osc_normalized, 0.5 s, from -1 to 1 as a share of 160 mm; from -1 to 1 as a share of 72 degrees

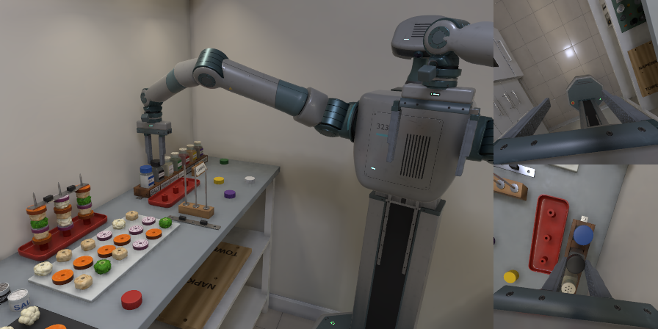R 316 -873 113, 1 0 -100, 38 -93 0, 43. L 349 94 329, 0 0 -100, 0 -100 0, 128. Base. Camera 1161 207 563, -76 -56 -32, -60 80 2

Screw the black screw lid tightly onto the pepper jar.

[0.001, -0.002, -0.006, -0.001, -0.006, -0.763, 0.44, -0.002, 0.000, 0.001, 0.000, 0.000, 0.000, -1.00, 0.000, 0.000, 0.000]
